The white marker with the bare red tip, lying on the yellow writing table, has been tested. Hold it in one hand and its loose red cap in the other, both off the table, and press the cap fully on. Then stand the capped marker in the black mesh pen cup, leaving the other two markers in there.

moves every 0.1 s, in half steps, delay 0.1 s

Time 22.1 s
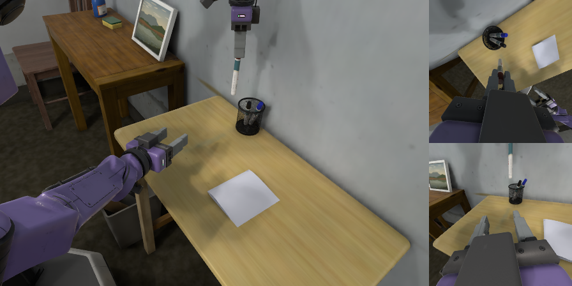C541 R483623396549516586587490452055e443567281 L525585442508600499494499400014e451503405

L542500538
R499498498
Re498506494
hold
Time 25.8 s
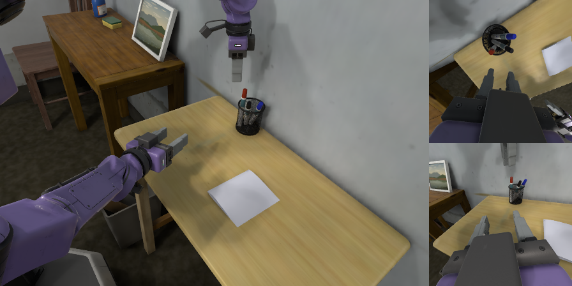C541 R483623396549516586587490452055e443568280 L523603443509600500495500400030e456510405

hold
hold
hold
hold
hold
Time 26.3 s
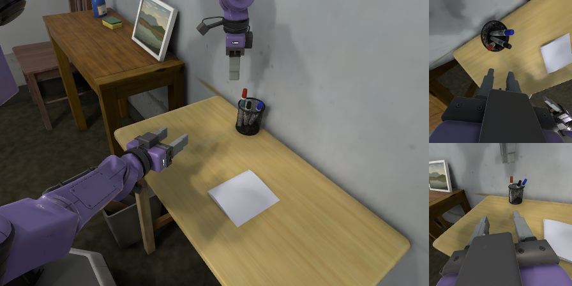C541 R483623396549516586587490452055e443567280 L521602442508600500495500400030e454507403

hold
hold
hold
hold
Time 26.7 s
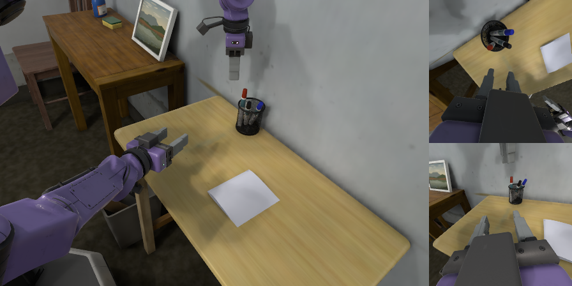C541 R483623396549516586587490452055e443567280 L521602442508600500495500400030e454507403

hold
hold
hold
hold
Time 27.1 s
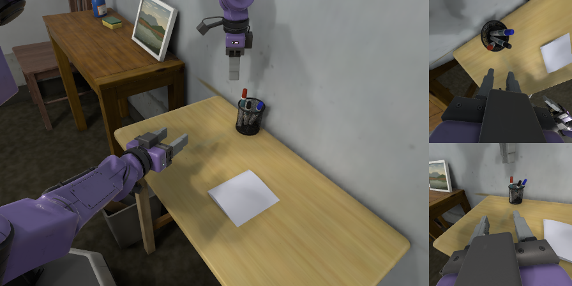C541 R483623396549516586587490452055e443567280 L521602442508600500495500400030e454507403

done
